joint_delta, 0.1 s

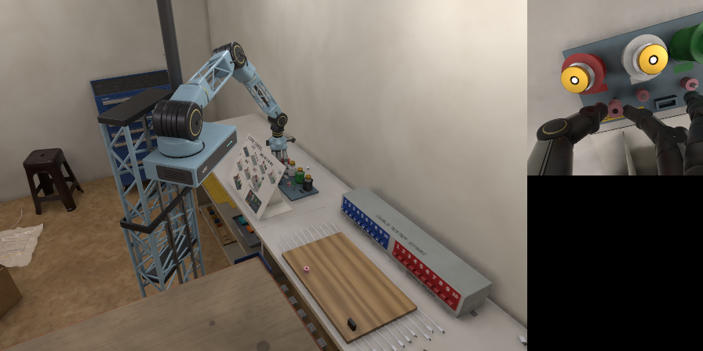R joints -95 75 -22 80 41 33 114, 182 732 82, 0 0 -100, 48 -88 0, 19, tips 0 -22 176, 30 106 171, 0 20 179, -30 105 171. Torso joints 798. Base. Camera 759 -1016 1156, -30 79 -53, 94 34 -2

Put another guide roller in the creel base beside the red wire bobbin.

R502502502500502495497486t500503499i500501500m500494498r500502498 B500500500
